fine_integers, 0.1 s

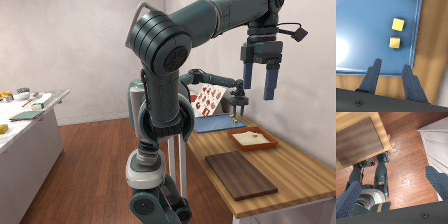R 294 -295 432, 0 0 -100, 0 -100 0, 110. L 552 427 76, 0 1 -100, 100 -5 0, 36. Base. Camera 36 -797 563, 3 94 -33, 100 -5 -5
29386,-29486,43242,-31406,21,-20,11000,55228,42697,7640,-22722,-21619,-114,3622,0,0,0

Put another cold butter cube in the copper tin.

29404,-29482,43237,-31408,21,-15,11000,55220,45167,5908,-21675,-22663,-98,3622,-15,-7,-2
